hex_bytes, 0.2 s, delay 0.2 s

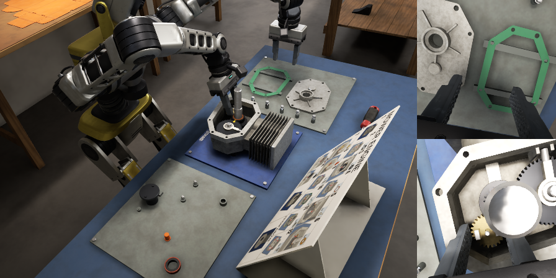R 29 662 844, 24 96 -15, -54 0 -84, 39. L 219 621 1045, -1 100 0, -85 -1 53, 60. Base. Camera 1577, -5 68 73, 100 7 0

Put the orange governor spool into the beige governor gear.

80F8097D7800800800B17800800800800800800752800800800
